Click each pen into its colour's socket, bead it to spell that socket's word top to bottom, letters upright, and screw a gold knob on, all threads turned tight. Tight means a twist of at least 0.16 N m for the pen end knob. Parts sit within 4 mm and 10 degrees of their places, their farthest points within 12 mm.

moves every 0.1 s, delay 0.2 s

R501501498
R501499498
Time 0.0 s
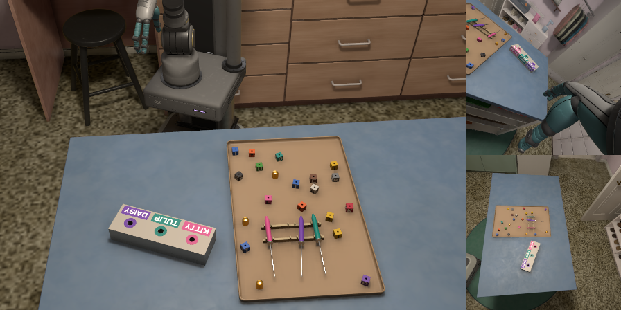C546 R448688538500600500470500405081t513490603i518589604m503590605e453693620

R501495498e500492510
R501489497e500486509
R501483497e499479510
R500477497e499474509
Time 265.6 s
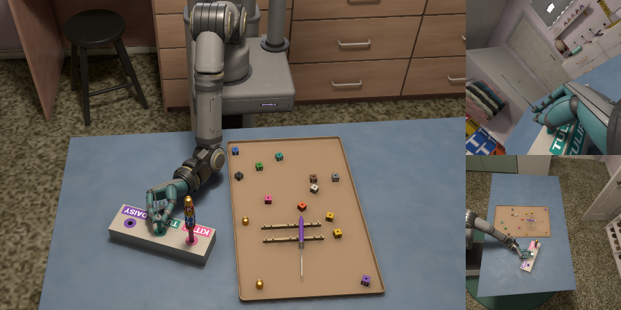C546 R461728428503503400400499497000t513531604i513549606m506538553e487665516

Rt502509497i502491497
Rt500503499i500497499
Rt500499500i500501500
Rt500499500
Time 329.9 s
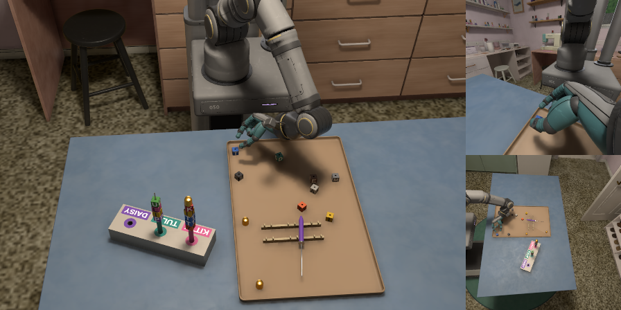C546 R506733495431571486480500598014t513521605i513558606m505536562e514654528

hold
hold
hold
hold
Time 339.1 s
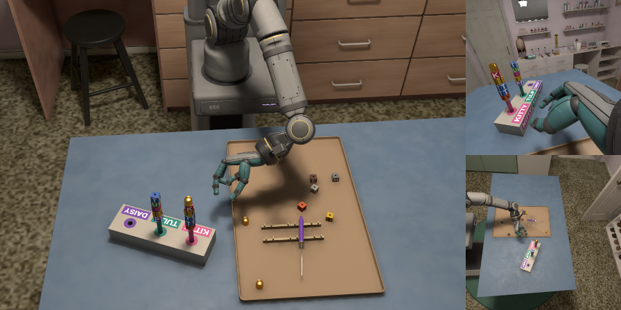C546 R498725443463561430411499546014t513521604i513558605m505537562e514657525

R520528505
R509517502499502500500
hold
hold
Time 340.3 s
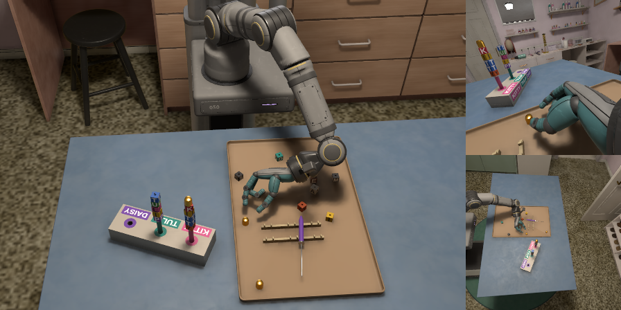C546 R512738446456557431416500554014t513521604i513558605m505537562e522670520

R493506490
R490510485
R489513484
R491515487
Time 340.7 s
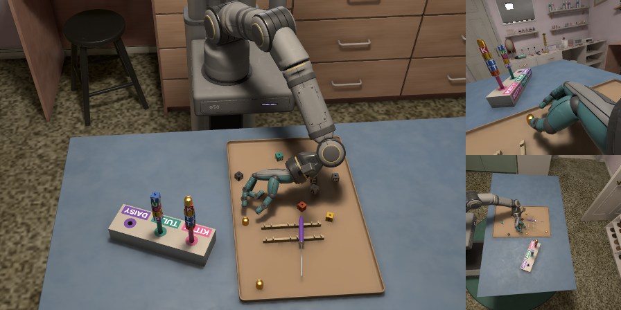C546 R511739445456557431416500554014t513521604i513558605m505537562e522671519

R494515492
R497512496
hold
hold
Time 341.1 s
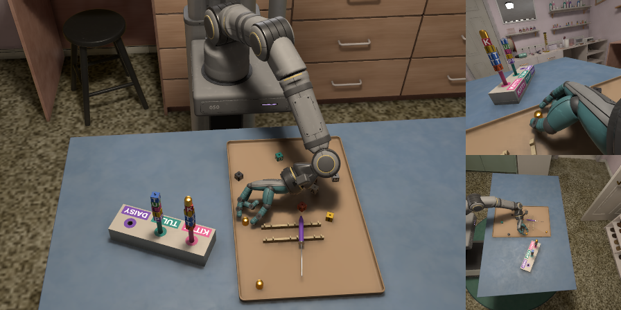C546 R508743441456558431416500554014t513521604i513558605m505537562e522676517

hold
hold
Rt500505500i500495500
hold
Rt500505500i500495500
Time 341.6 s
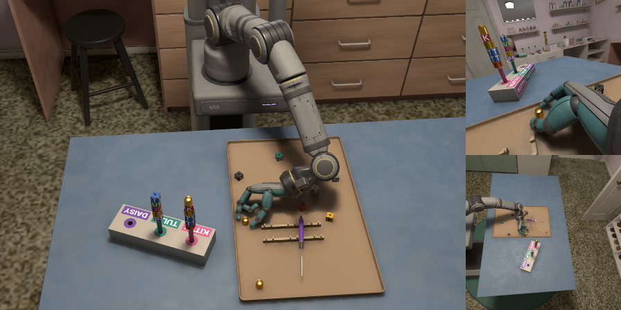C546 R508744440456557431416500554014t513521604i513558605m505537562e522677516

Rt500504500i501495500
Rt500504500i501495500
Rt500500499i500499500
Rt500504498i500495498m500500499
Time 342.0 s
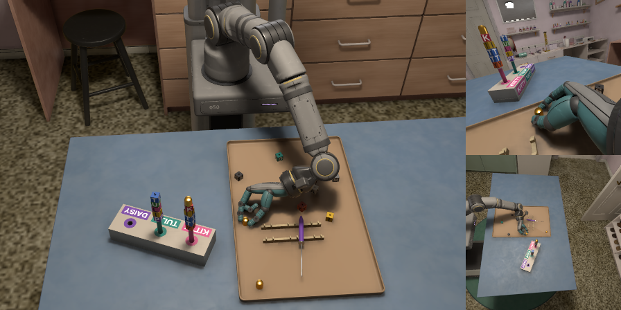C546 R508744440456557431416500554006t513527605i513552606m505537562e522677516

Rt501509497i501491497m500500497
Rt501511497i502490496
Rm500500497
Rm500500497
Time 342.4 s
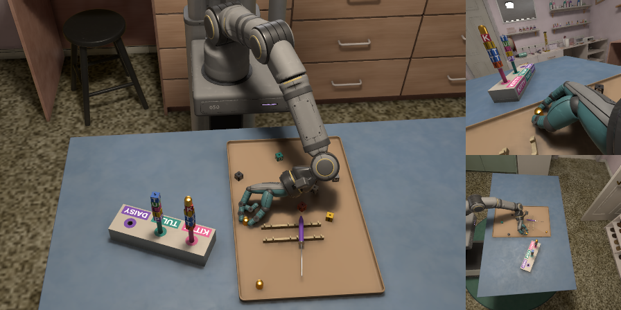C546 R508744440456557431416500554004t513527604i513550605m505537561e522677516

hold
R499497500m500500497
R498488500500499500500
R493476499500497500500
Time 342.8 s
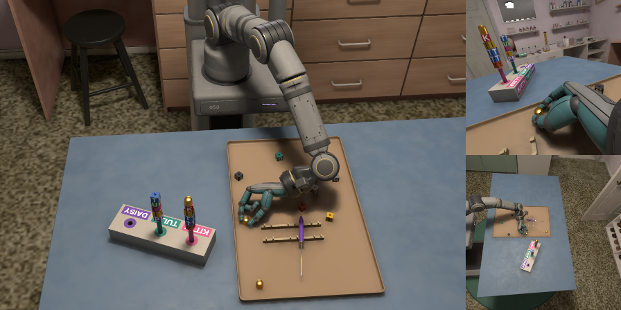C546 R508744440456557431416500554004t513527604i514550605m505537557e522677516

R485464497500494500500m500500498
R474456494500490500500
R462453491500487500500
R454454489500484500500i501492498m500501498
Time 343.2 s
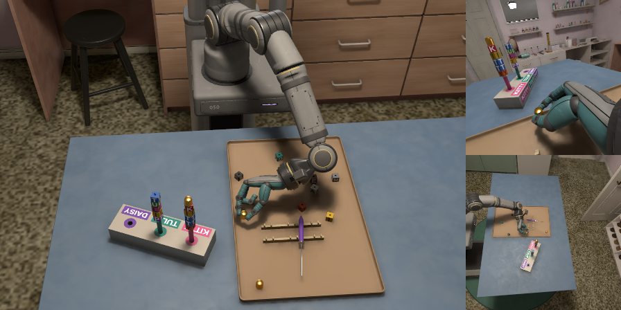C546 R506737440458557430414500551004t513527604i514550605m505537555e520671518

R448455488500483500500
R446457488500482501500
R445458488500481501500
R444458488500481500500
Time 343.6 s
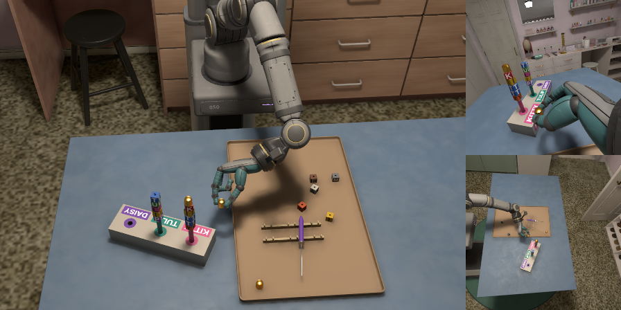C546 R492722436471557423407500536004t513528604i514551605m505538553e512657524

R445458487500481500500
R445460488500482500500
R448464488500482500500
R454474490500484500500
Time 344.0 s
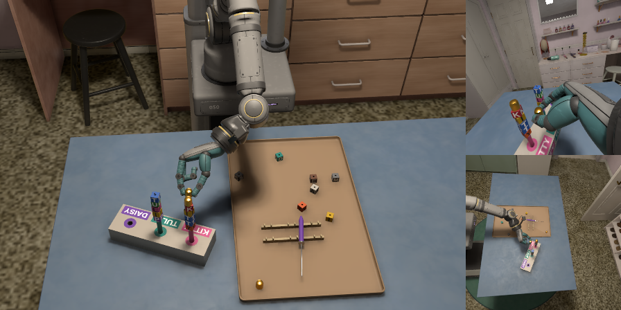C546 R476708431487557419401500516004t513528604i514551605m505538553e502647533

R464488492500488500500
R477499495500492500500
R488504497
hold
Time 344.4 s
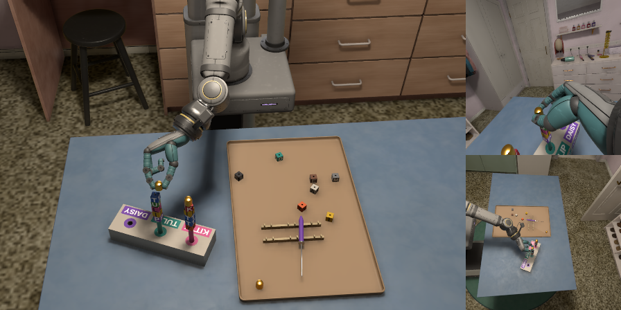C546 R462700428501557418400500499004t513528604i514551605m505538553e495643538

hold
R499502500
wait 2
R500502500499500500500
R500503500498500499500
